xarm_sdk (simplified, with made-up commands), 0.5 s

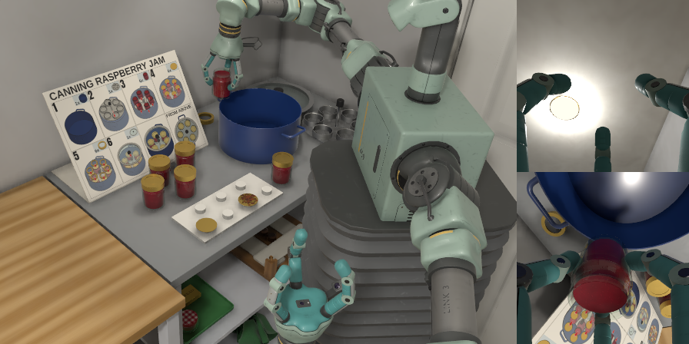R 396 -525 210, 10 -7 -99, 27 96 -4, 51, tips 0 -33 146, 28 17 146, -31 17 146. L 301 389 394, 0 0 100, 11 -99 0, 72, tips 0 44 146, 38 -22 146, -38 -22 146. Base. Camera 441 919 926, -9 -81 -58, -100 8 6
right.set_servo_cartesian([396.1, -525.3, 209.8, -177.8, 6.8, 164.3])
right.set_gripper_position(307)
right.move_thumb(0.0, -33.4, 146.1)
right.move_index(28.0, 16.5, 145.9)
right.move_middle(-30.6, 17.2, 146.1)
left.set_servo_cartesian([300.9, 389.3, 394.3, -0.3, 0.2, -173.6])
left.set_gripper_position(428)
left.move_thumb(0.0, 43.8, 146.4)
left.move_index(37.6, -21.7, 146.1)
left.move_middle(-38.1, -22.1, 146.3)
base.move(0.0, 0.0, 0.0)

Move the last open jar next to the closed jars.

right.set_servo_cartesian([407.5, -407.3, 191.2, -178.1, 6.6, 167.5])
right.set_gripper_position(221)
right.move_thumb(0.0, -18.3, 141.2)
right.move_index(10.7, 5.9, 139.0)
right.move_middle(-13.1, 5.7, 140.0)
left.set_servo_cartesian([300.7, 389.5, 394.5, -0.3, 0.2, -173.6])
left.set_gripper_position(429)
left.move_thumb(0.0, 43.5, 146.4)
left.move_index(37.9, -21.8, 146.1)
left.move_middle(-37.8, -22.0, 146.3)
base.move(0.0, 0.2, 0.0)
